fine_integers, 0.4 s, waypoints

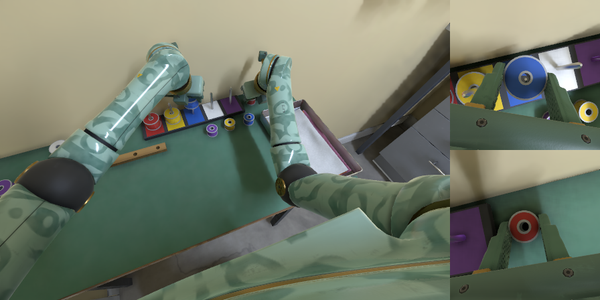R 621 -301 21, 50 -1 -87, -1 -100 0, 34. L 626 -85 87, 45 -22 -87, -42 -91 0, 49. Base. Head -20 57. Camera 145 -24 524, 51 -19 -84, -35 -94 0
62146,-30138,2122,30306,-154,8123,3409,62626,-8540,8727,28575,-6347,7625,4878,0,0,0,-3533,10006

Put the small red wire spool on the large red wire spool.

62158,-30142,2085,30310,-146,8107,2413,62705,-8475,7614,28567,-6339,7640,3879,11,19,0,-3543,10006
